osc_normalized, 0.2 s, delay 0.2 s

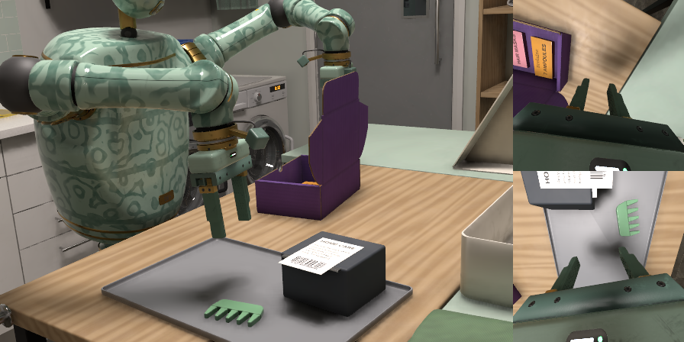R 571 -377 116, 12 0 -99, 2 -100 1, 72. L 491 290 160, 0 -1 -100, -1 100 -1, 34. Base. Camera 1077 -1191 459, -47 84 -26, 88 47 -6

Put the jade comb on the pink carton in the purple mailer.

[0.064, -0.161, -0.003, 0.003, 0.028, 0.015, -0.32, 0.000, 0.000, 0.000, 0.000, 0.000, 0.000, 0.38, 0.000, 0.000, 0.000]
